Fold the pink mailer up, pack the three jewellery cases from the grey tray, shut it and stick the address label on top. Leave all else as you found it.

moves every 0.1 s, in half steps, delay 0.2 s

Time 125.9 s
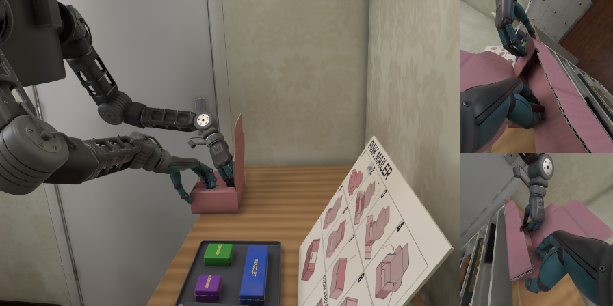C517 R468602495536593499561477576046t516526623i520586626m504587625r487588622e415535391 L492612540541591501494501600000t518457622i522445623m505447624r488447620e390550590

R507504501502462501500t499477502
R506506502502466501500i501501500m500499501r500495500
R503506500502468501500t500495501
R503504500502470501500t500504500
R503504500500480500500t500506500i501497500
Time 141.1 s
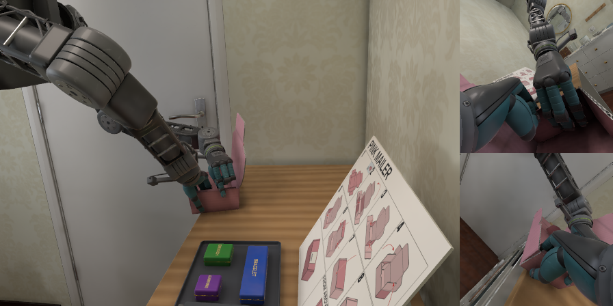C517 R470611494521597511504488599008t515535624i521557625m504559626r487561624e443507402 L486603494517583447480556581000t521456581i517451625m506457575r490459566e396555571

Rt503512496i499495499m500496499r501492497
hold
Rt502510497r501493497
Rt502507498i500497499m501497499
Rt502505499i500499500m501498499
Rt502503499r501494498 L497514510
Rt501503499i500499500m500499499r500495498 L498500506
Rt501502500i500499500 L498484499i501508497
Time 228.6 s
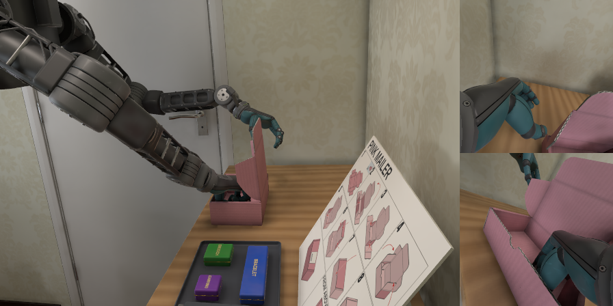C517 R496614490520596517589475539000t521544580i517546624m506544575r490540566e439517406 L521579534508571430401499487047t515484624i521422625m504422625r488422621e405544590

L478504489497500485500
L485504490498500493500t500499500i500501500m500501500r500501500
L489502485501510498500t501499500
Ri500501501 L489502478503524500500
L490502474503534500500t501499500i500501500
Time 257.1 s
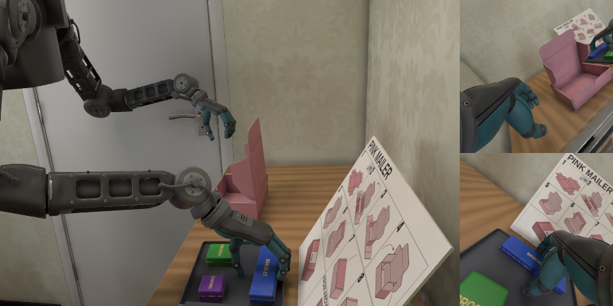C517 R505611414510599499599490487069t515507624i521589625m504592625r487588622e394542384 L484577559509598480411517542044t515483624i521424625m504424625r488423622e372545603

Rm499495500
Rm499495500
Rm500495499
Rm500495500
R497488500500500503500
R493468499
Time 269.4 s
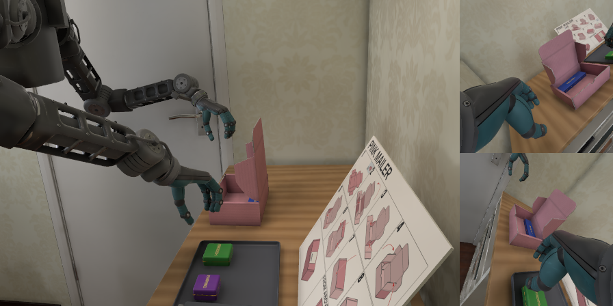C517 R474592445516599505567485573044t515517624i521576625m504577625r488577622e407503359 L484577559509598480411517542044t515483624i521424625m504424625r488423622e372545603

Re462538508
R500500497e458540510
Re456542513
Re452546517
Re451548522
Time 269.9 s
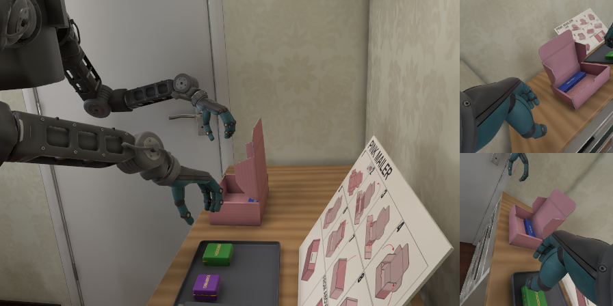C517 R474593444516599506567485573044t515517624i521576625m504577625r488577622e397512361 L484577559509598480411517542044t515483624i521424625m504424625r488423622e372545603

hold
hold
hold
R505506468496488499500t500497500i500503500m500502500r500503500
R510510444494474498500t500494500i500506500m500505500r500505500
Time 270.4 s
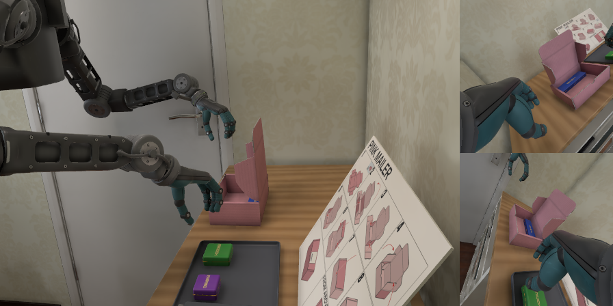C517 R474592444516599506567485573044t515517624i521576625m504577625r488577622e391518363 L484577559509598480411517542044t515483624i521424625m504424625r488423622e372545603

R514508436495474496500
R510504456497482497500
R502506473498486499500t500499500
R503506474498486499500
R506506471498488499500t500498500i500501500m500502500r500502500
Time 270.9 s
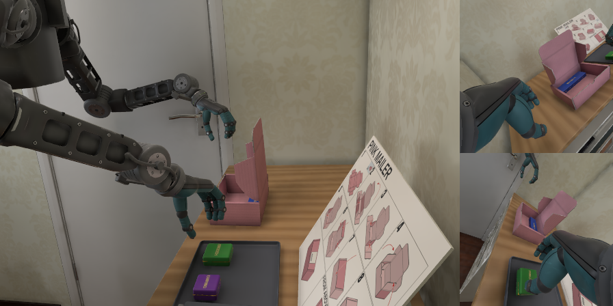C517 R476594433517598505553487584055t515512624i521582625m504582625r488582622e407497357 L483577559509598480411517542044t515483624i521424625m504424625r488423622e372545603

R504506470496490499500t500497500i500503500m500503500r500503500
R503504471497490497500
R503504474498488499500
R505504475498488499500
R503504477498488499500
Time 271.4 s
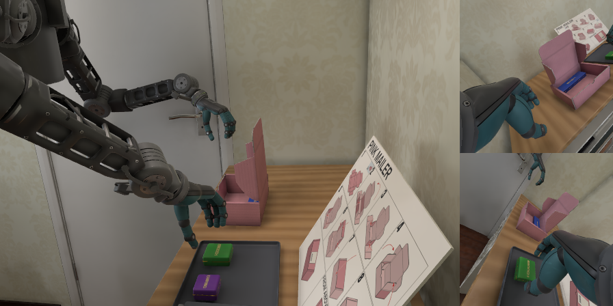C517 R477596425518598504544488589060t515509624i521584625m504584625r488585622e410491357 L484577559509598480411517542044t515483624i521424625m504424625r488423622e372545603

R505504475498490499500
R505506465497486497500t500497500i500502500m500503500r500503500e496500499
R509508445495476496500e496500499
R510510431495470493500t500496500i500504500m500504500r500504500e493506499
R511510434497472495500e490512500
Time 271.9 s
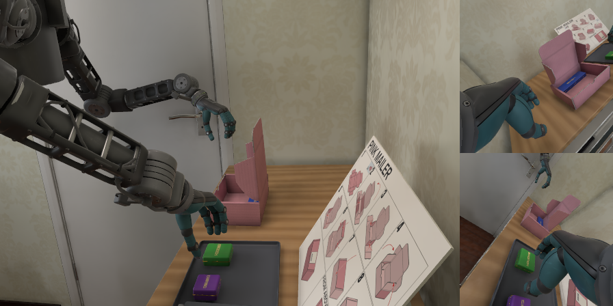C517 R479597417519598504532490594064t515507624i521586625m504587625r488587622e409491356 L484577559509598480411517542044t515483624i521424625m504424625r488423622e372545603

R506510448495478496500t500498500i500503500m500502500r500502500
R506506464497484497500
R503504477498490499500t500499500
R502502488
R501500496497498500500
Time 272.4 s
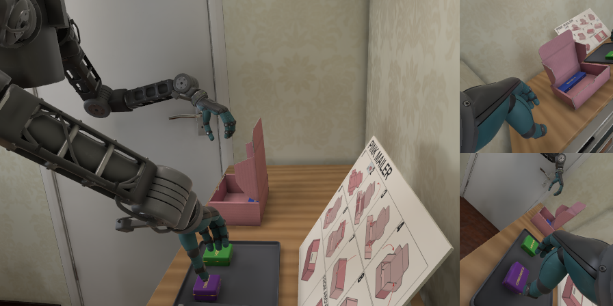C517 R481599405522597506514491599070t515505624i521590625m504589625r488589622e407494356 L484577559509598480411517542044t515483624i521424625m504424625r488423622e372545603

hold
hold
hold
R497526500501502498500
R495550503
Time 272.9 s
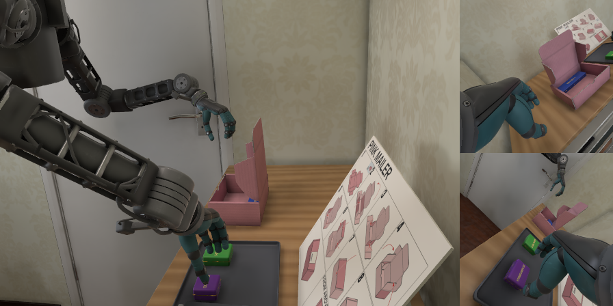C517 R481599404522598505513492599070t515504624i521590625m504589625r488590622e407494356 L484577559509598480411517542044t515483624i521424625m504424625r488423622e372545603

R492566506
R500560503
R501540498500502500500
hold
Rt501507500i500494500m500494500r500495500
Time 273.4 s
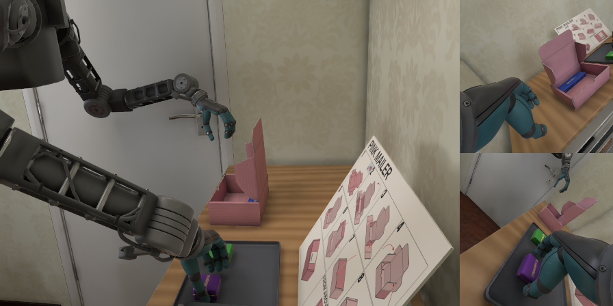C517 R481611405522597506515491599071t514504624i521590625m504589625r488590622e404509360 L484577559509598480411517542044t515483624i521424625m504424625r488423622e372545603

Rt501513500i500488500m500488500r500489500
R497506500i500488500m500488500r500489500
Rt501513500i500488500m500488500r500488500
Rt502511500i500495500m500495500r500495500
Rt502505501i500495500m500498500r500495500
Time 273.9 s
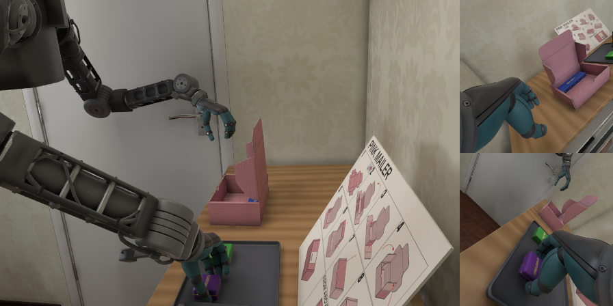C517 R480611404522597504515492599049t513512624i521577625m504576626r488578622e404508360 L484577558509598480411517542044t515483624i521424625m504424625r488423622e372545603

Rt502504500i500499499r500496499
Rt503508499i500497499m500498499
Rt503512499i500496499m500497499
Rr500499500
Rt503513499i500494499m500495499r500497500
hold
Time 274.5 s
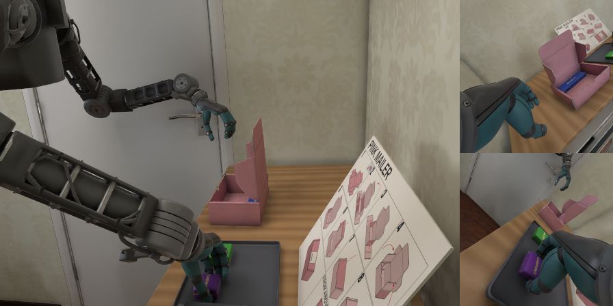C517 R480611404522597504515492599046t513513624i521574625m504575625r488570621e404509360 L484577558509598480411517542044t515483624i521424625m504424625r488423622e372545603

Ri500493499
Rt502513499
Re491514505
Re480528509
Re470538511
Re467542515
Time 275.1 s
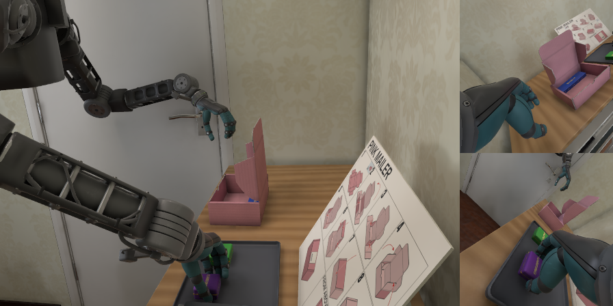C517 R480611404522597505515492599046t513513624i521574625m504574625r488568621e402510361 L484577559509598480411517542044t515483624i521424625m504424625r488423622e372544603

Re470542517
hold
R497504500
hold
hold
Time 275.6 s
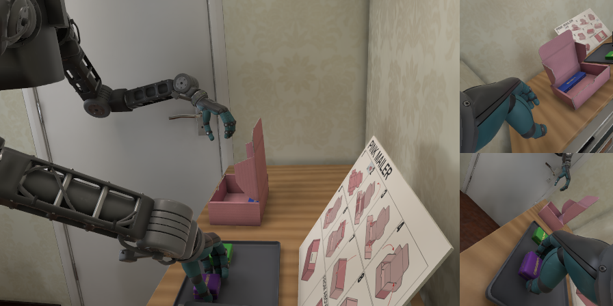C517 R480611405522597505515492599046t513513624i521574625m504574625r488568621e397517363 L484577559509598480411517542044t515483624i521424625m504424625r488423622e372545603

R496464499
R495424503
R499400514
R499410536
R498444568
R498476594e539472496
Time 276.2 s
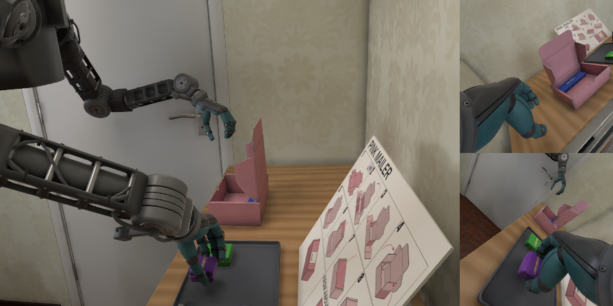C517 R480597406522597505515491598046t514513624i521574625m504574625r488568621e396503357 L484577558509598480411517543044t515483624i521424625m504424625r488423622e372545603

R499494608500502500500
R502496608
R500498607503502500500
R498500610503502500500
R498500610500504500500
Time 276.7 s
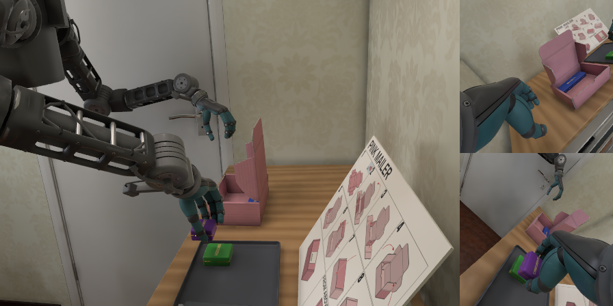C517 R480592430522597505516492598046t514513624i521574625m504574625r488568621e406503359 L484577559509598480411517542044t515483624i521424625m504424625r488423622e372545603

R502498608500504500500t500513498
R507498607
R512500605500502500500
R520502605
R527502603
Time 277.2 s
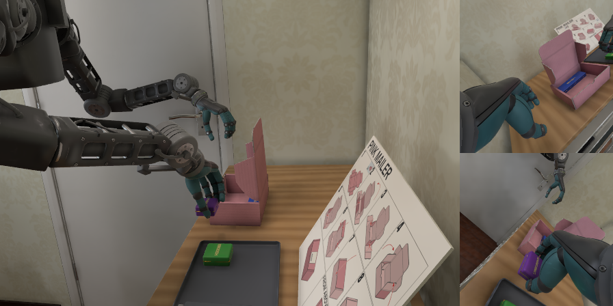C517 R480592458522597505518491598045t514514624i521574625m504575625r488568621e410525370 L483577559509598480411517543044t515483624i521424625m504424625r488423622e372545603

R531502601
R531508598e531564588
R529532581
R526560560
R517586530
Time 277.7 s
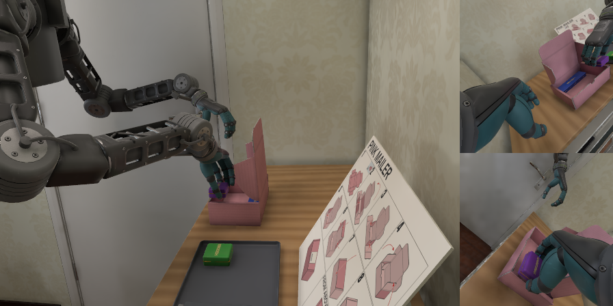C517 R488595486522598505518491598045t513514624i521574625m504575625r488568621e418542391 L484577559509598480411517543044t515483624i521424625m504424625r488423622e372545603

R510594510
R503564500
R501526498
R501502498
hold
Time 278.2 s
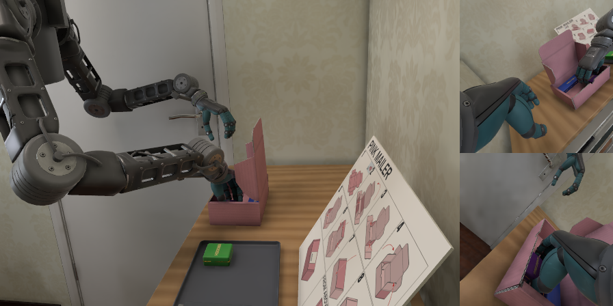C517 R490611490522597505518491598045t513514624i521574625m504575625r488568621e418546399 L483577559509598480411517543044t515483624i521424625m504424625r488423622e372545603

hold
R500504500
R500508500
R500512500
R500500500
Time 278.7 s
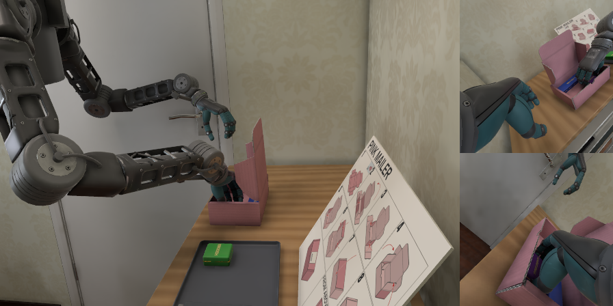C517 R490612489522597505518491598046t513513624i521574625m504575625r488568621e418546399 L484577559509598480411517542044t515483624i521424625m504424625r488423622e372545603

Rt499513499i500494500m501495499
hold
hold
hold
hold
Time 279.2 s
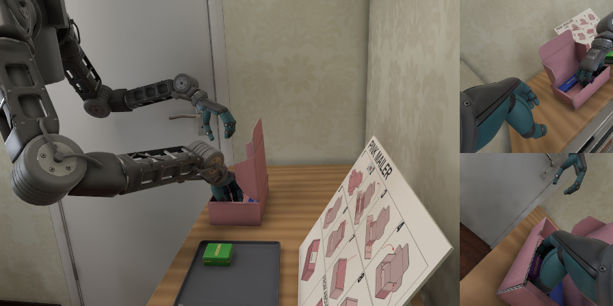C517 R490612490522597505518491598046t512514624i521574626m504575626r488568621e418546399 L483577559509598480411517542044t515483624i521424625m504424625r488423622e372545603

Rt501510499i499495499m500496499
Rt500503500i500498500m500499500
Rt500499500i500501500m500501500r500501500
R498498499t500497500i500503500m500503500r500504500
Rt500495500i500505500m500505500r500506500
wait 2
Rt500498500
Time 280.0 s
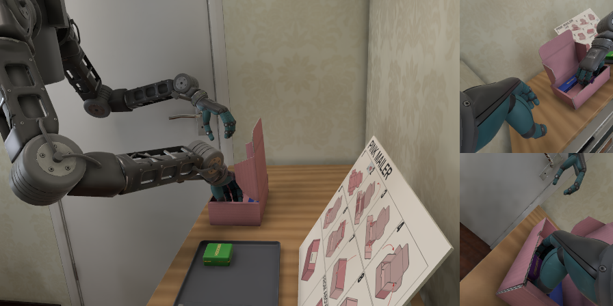C517 R490612489522597505518491598055t512509624i521579626m504580626r488574621e418546399 L484577559509598480411517542044t515483624i521424625m504424625r488423622e372545603

R500496500t500498500
R500476500
R497454500t501500500i500503500m500501500r500502500
R496442499t502504500r500507500
R494444501i500502499
R497464500t502504500m500500499
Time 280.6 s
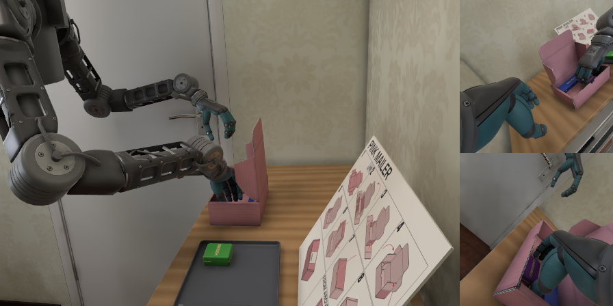C517 R490604489522597505518491598058t512508624i521581626m504581626r488577621e418545397 L484577559509598480411517542044t515483624i521424625m504424625r488423622e372545603

hold
hold
R500500500t501501500i500499500
R497494497
R485468487
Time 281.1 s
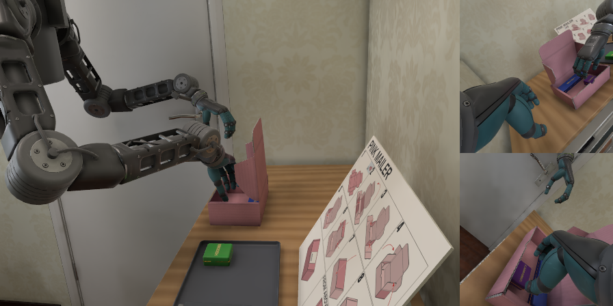C517 R489599489522597505518491598054t514512624i521582625m504581625r488581621e419544396 L484577559509598480411517542044t515483624i521424625m504424625r488423622e372545603

R472446471
R467454442
R471478416r500501500
R476496400
R482502399t500498500i500503500m500502500r500503500
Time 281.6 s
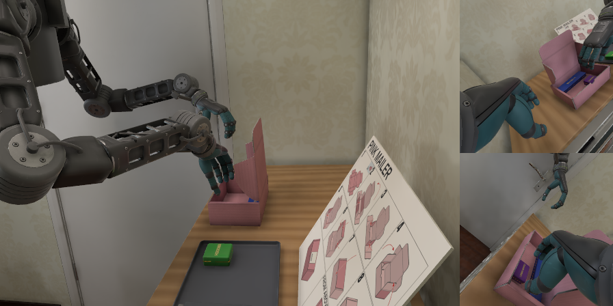C517 R483591479522597505518491598054t515512624i521581625m504581625r488581621e414537383 L484577559509598480411517542044t515483624i521424625m504424625r488423622e372545603

R489510403
R495514408500498500500t500495500i500505500m500505500r500504500
R502516419500496500500
R506516430500496500500t500495500i500504500m500505500r500505500e492460472
R510518438
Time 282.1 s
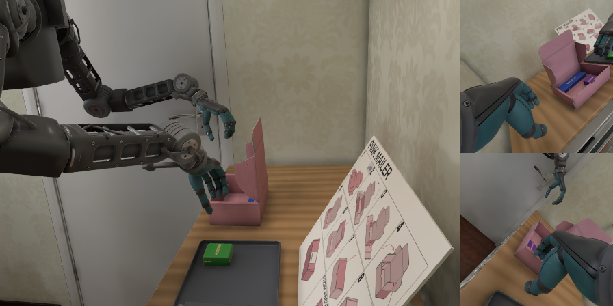C517 R481593455522597505517491598062t515508624i521586625m504585625r488586621e409520367 L483577559509598480411517542044t515483624i521424625m504424625r488423622e372545603

R509518442500498500500t500495500i500505500m500505500r500505500
R510518444500496500500
R510516444500496500500t500496500i499504500m500504500r500504500
R508516450
R506512458500498500500t500498500i500502500m500502500r500502500
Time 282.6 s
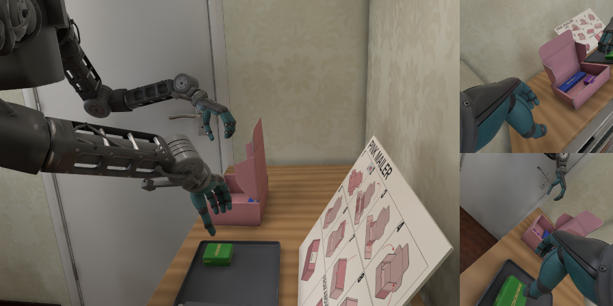C517 R483597440522597506515491598073t515503624i521591625m504591625r488592621e407515364 L484577559509598480411517542044t515483624i521424625m504424625r488423622e372545603

R506510471
R504506480
hold
R499502494
hold
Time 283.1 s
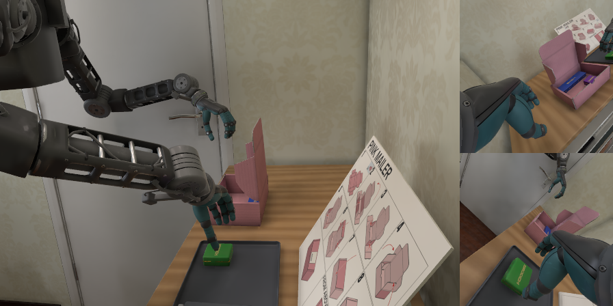C517 R485599433522597506514490599077t514501624i521593625m504593625r488593621e406514363 L484577559509598480411517542044t515483624i521424625m504424625r488423622e372545603

hold
hold
R499524504499500502500
R501548506
R499562507
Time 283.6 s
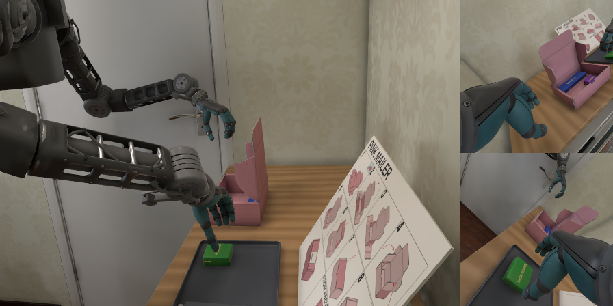C517 R485601432522597506514491599077t514501624i521593625m504593625r488593621e406515363 L484577559509598480411517542044t515483624i521424625m504424625r488423622e372545603

R500558503
R498538499
R500514500
Rt501507500i500493500m500494500r500493500
Rt501513500i500487500m500488500r500487500
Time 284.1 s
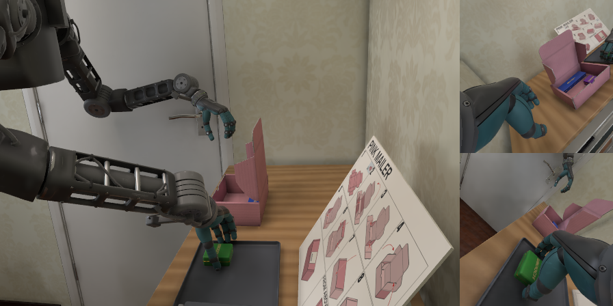C517 R484611433522598505514491599077t514501624i521593625m504593625r488593621e406523368 L484577559509598480411517543044t515483624i521424625m504424625r488423622e372545603

Ri500487500m500488500r500487500
Rt501513500i500489500m500488500r500489500
Rt501511500i500495500m500495500r500495500
Rt501500500i499500500m500495500r500501500
Rt501504500i500499500m500501500r500500501
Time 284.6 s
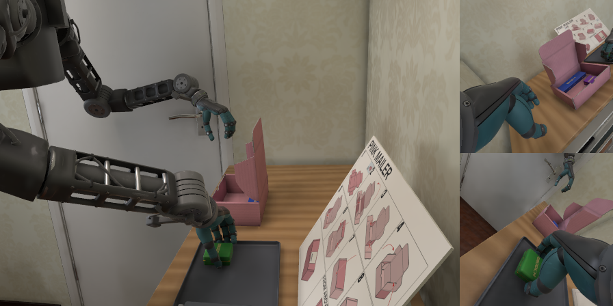C517 R485611433522597505514492599056t514508624i521579625m504579625r487580621e406523368 L484577559509598480411517542044t515483624i521424625m504424625r488423622e372545603

Rt501509500i500496500m500499500r500499500
Rt502514499i500493499
Ri500494499m500498499
Rt502514499i500493499m500496499r500498500
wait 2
R497460503
R496418505
R499396514500502500500
R493410533
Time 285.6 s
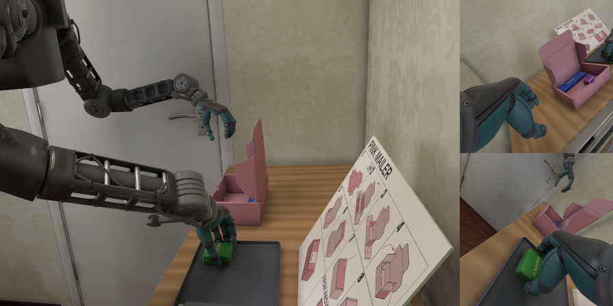C517 R484607434522598505514491599054t515510624i521578625m504579625r487579622e406518365 L483577559509598480411517542044t515483624i521424625m504424625r488423622e372545603

R487444569500504500500
R483476593500504500500
R483494608503504500500
R489498608503504500500t499514499r500498500
R502500608
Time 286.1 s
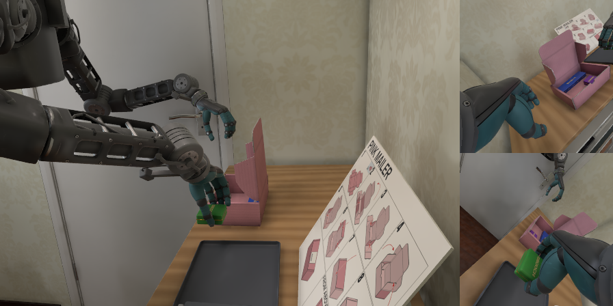C517 R482591448522598504516492598054t515510624i521578625m504579625r487579622e409517365 L483577559509598480411517542044t515483624i521424625m504424625r488423622e372545603

R515502608500502500500
R523500607
R526502604
R527502603
R528502604
